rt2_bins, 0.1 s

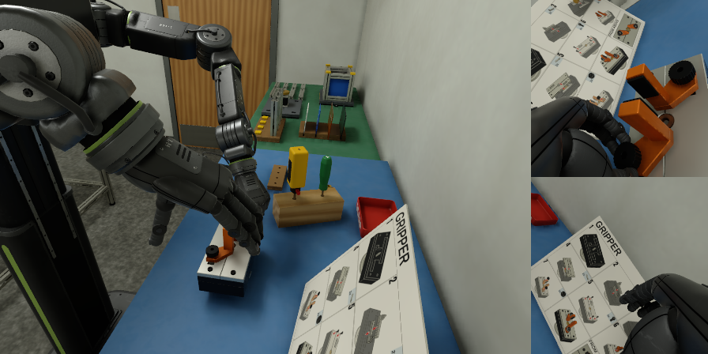R 554 -362 348, 0 0 -100, 97 26 0, 81, tips 13 -10 103, 18 89 104, 3 90 105, -11 90 102, -24 88 86. L 534 -54 113, -1 1 -100, -62 79 1, 20, tips 11 -26 104, 21 -59 105, 6 -57 105, -8 -33 49, -18 -34 44. Base. Camera 653 -596 570, -13 85 -51, 99 16 3

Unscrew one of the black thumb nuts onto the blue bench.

0 128 128 128 128 128 128 0 128 128 128 128 128 128 128 128 128 128 128 128 128 128 128 128 128 128 128 128 164 239 128 128 128 128 128 128 128 128 128 128 127 127 128 127 128 128 128 128
